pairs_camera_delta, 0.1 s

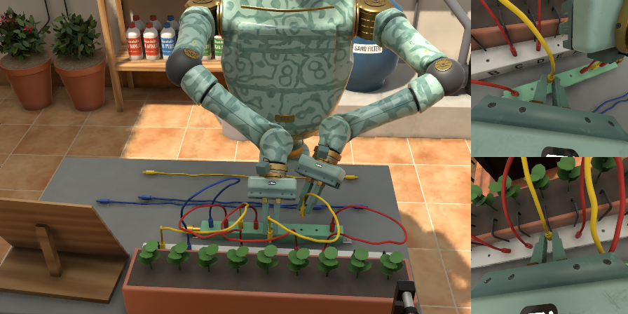R 80 169 1300, -5 98 -17, -99 -4 11, 12. L 170 124 1381, -40 92 -7, -81 -31 49, 12. Base. Camera 993, -3 -82 -57

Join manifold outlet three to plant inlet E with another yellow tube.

R: position x=+0 y=+18 z=+10 rotation rx=-0.2 ry=-0.3 rz=+0.0 grip=-11 | L: position x=-1 y=+17 z=+9 rotation rx=-0.4 ry=+0.0 rz=+0.0 grip=-12 | base forward=+0 left=+0 turn_left=+0.0
